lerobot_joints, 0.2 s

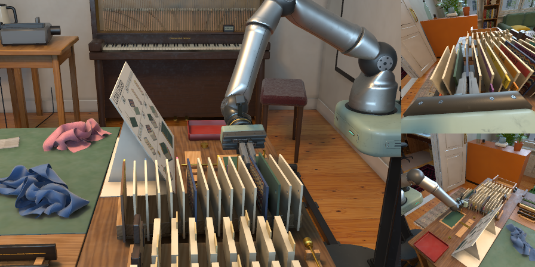R joints -1 55 28 101 82 46 30, 508 407 108, -7 94 -34, 100 7 0, 4. Torso joints 525. Base. Camera 689 1434 575, -5 -93 -35, -100 6 1
{"j1.pos": -1.3, "j2.pos": 55.5, "j3.pos": 28.0, "j4.pos": 100.8, "j5.pos": 81.8, "j6.pos": 46.0, "j7.pos": 30.2, "grip.pos": 4, "t1.pos": 524.9, "forward.pos": 0.0, "left.pos": 0.0, "turn_left.pos": 0.0}

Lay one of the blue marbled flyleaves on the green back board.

{"j1.pos": -1.1, "j2.pos": 54.1, "j3.pos": 28.2, "j4.pos": 101.3, "j5.pos": 81.5, "j6.pos": 46.2, "j7.pos": 31.3, "grip.pos": 0, "t1.pos": 525.0, "forward.pos": 0.0, "left.pos": 0.2, "turn_left.pos": 0.0}
